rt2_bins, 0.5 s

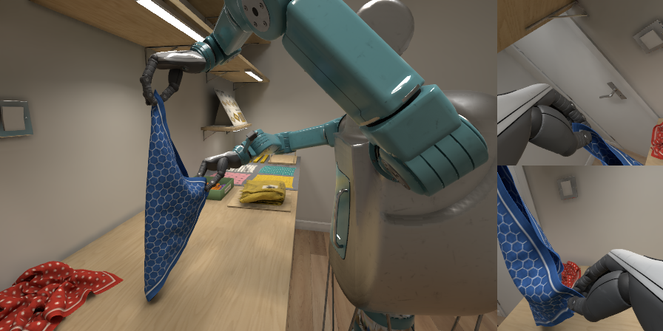R 495 4 1010, 9 77 -64, 100 -8 4, 0, tips 16 41 123, 20 55 125, 4 54 125. L 556 126 1236, 23 33 -91, -52 -75 -40, 0, tips 15 -42 123, 21 -55 125, 4 -52 124. Base. Camera 251 617 1220, 19 -96 -22, -98 -20 1

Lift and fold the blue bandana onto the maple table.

0 150 149 109 149 127 154 255 128 128 128 128 128 128 128 128 128 134 122 135 134 123 128 254 128 128 128 128 128 128 128 128 128 128 128 128
